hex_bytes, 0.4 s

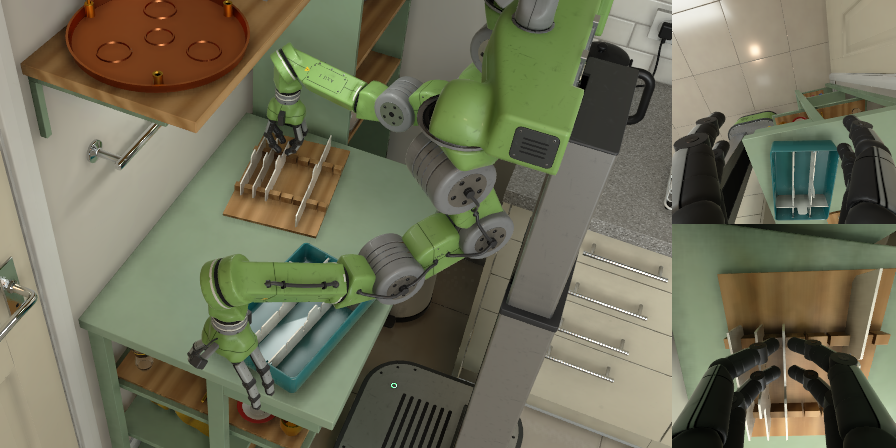R -18 1444 1682, 0 100 0, 96 0 -26, 8, tips 19 -12 146, 18 12 146, -18 12 146, -18 -12 146. L -88 1297 884, 0 100 1, -80 0 60, 126, tips 18 74 147, 18 -74 147, -18 -74 147, -18 74 147. Base. Camera 2269, 5 71 70, 100 -8 0

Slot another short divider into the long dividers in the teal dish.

801800879800800800FFF8008358008007D48008007D17FF80083C800800800800800800800000800800800800800800800800800800800800800800800
